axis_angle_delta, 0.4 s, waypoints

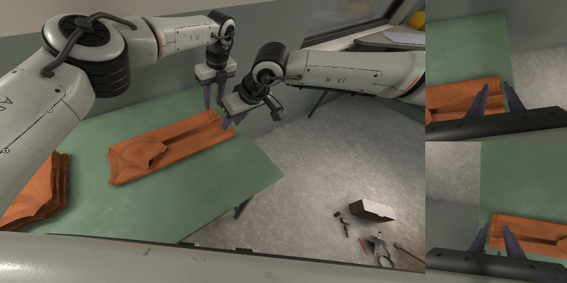R 524 -26 859, 29 21 -93, -57 82 0, 40. L 629 46 861, 10 7 -99, 57 -82 0, 43. Base. Head 5 52. Camera 145 6 1237, 61 5 -79, 9 -100 0

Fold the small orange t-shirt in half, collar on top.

right position: 0.2 0.0 -4.1; rotation: 0.81 0.58 0.02 3.4; gripper: 4.3
left position: 0.1 0.0 -4.4; rotation: 0.79 0.61 0.02 3.4
base: 0.0 0.0 0.0
head: -0.1 0.0
